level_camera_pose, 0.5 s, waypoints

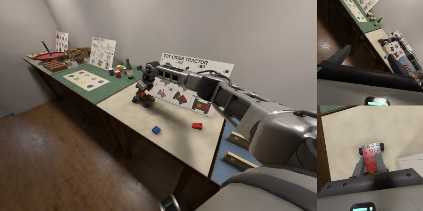R -114 378 569, -42 87 27, 54 0 84, 31. L -499 81 -3, 17 44 88, 91 -40 2, 110. Base. Head -26 40. Camera 453, 0 65 76, 100 0 0
R472594392458587527554500584031 L375520249517544588591460502110 B500500500 E500500

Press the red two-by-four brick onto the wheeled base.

R468596396458587527554500584001
